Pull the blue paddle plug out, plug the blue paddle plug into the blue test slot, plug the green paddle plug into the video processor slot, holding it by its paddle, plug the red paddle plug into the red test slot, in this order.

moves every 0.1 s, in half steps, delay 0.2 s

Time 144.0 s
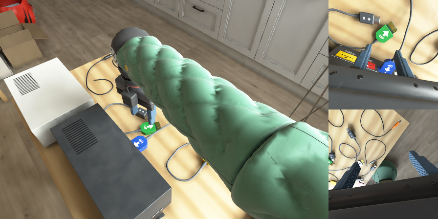C549 R481576443500600500510500600110e573538528 L485623345501600500576499435051e555542242

L501500509500550500500e487510516
L502500506500528500500
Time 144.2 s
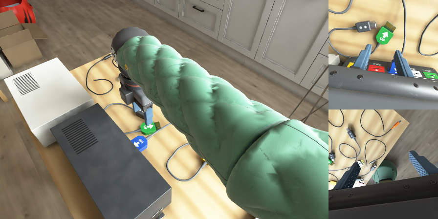C549 R481576443500600500510500600110e573538528 L484624347500600500548500412051e554543244

L502498503500514500500
L503498500
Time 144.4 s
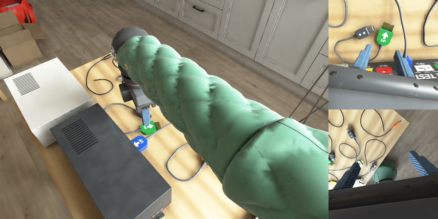C549 R481576443500600500510500600110e573538528 L484624347500600500535500406051e554543244

hold
hold
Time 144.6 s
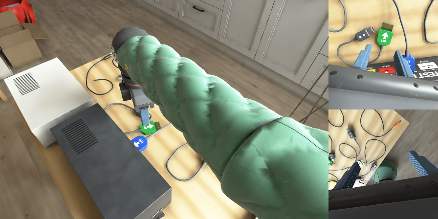C549 R481576443500600500510500600110e573538528 L484624348500600500530500404051e554543244

L503506500500500500495
L506520501
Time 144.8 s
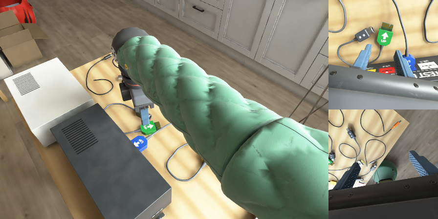C549 R481576443500600500510500600110e573538528 L484624347500600500529500404051e554543244

L510540500500502500500
L511552502501502502500
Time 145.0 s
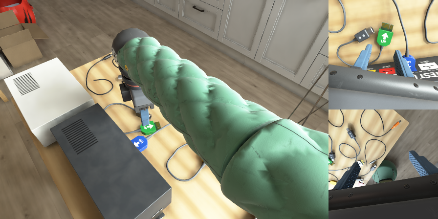C549 R481576443500600500510500600110e573538528 L485626348500600500529500404046e554543244

L508552501501502502500
L504546499e487522516
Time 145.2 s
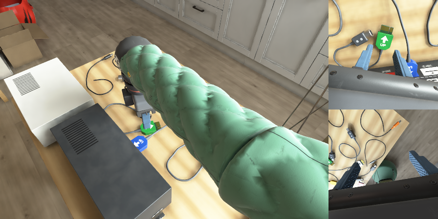C549 R481576443500600500510500600110e573538528 L486631348500600500528500404046e554546244

L503536500e487520516
L503522500e489518515
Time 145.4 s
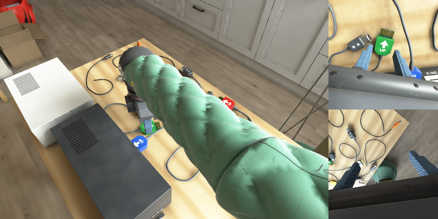C549 R481576443500600500510500600110e573538528 L486637348500600500528500404046e553549244

L503510500e489516515
hold
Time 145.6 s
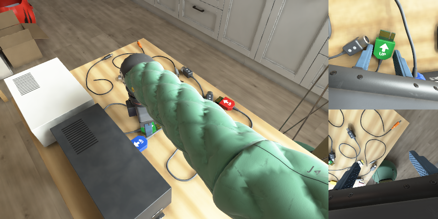C549 R481576443500600500510500600110e573538528 L486641348500600500528500404046e553550245

hold
L503500500500500500460
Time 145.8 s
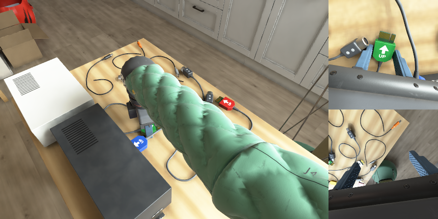C549 R481576443500600500510500600110e573539528 L486642348500600500528500404046e553551245

L503498500500500500460
L503496500500500500460
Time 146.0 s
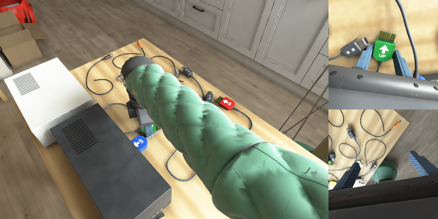C549 R481576443500600500510500600110e573538529 L486642348500600500528500404046e553551245

L503496500498500501460
L503496500498500501490
